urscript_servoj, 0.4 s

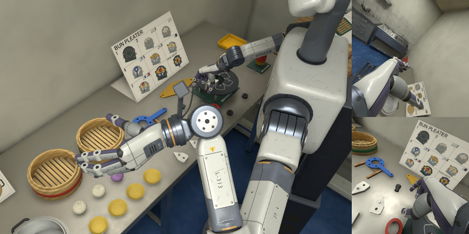R joints -23 63 -11 115 32 -33 55, 410 -337 120, 5 31 -95, 99 -16 0, 37, tips 15 11 125, 15 82 126, 6 43 74, -10 40 66, -22 39 59. L joints -2 74 46 140 36 -96 135, 438 474 666, 97 -4 -22, -3 -100 4, 96, tips 15 12 123, 21 -106 124, 4 -106 125, -13 -107 122, -28 -104 102. Torso joints 888. Base. Camera 158 839 1220, 20 -64 -74, -94 -35 4
servoj([-0.4034, 1.0952, -0.1976, 2.0052, 0.5588, -0.5796, 0.9686]) # right
rq_move(158) # right
set_thumb([0.015, 0.011, 0.125]) # right
set_index([0.015, 0.082, 0.126]) # right
set_middle([0.006, 0.043, 0.074]) # right
set_ring([-0.010, 0.040, 0.066]) # right
set_little([-0.022, 0.039, 0.059]) # right
servoj([-0.0372, 1.2923, 0.8021, 2.4443, 0.6233, -1.6740, 2.3547]) # left
rq_move(0) # left
set_thumb([0.015, 0.012, 0.123]) # left
set_index([0.021, -0.106, 0.124]) # left
set_middle([0.004, -0.106, 0.125]) # left
set_ring([-0.013, -0.107, 0.122]) # left
set_little([-0.028, -0.104, 0.102]) # left
set_torso([0.888])
set_base([0.000, 0.000, 0.0000])

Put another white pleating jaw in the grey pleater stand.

servoj([-0.1315, 1.0806, -0.4666, 1.9846, 0.6188, -0.6425, 0.6885]) # right
rq_move(159) # right
set_middle([0.007, 0.043, 0.074]) # right
set_little([-0.022, 0.040, 0.059]) # right
servoj([-0.0372, 1.2916, 0.8025, 2.4438, 0.6235, -1.6728, 2.3536]) # left
set_base([0.000, 0.000, -0.0002])
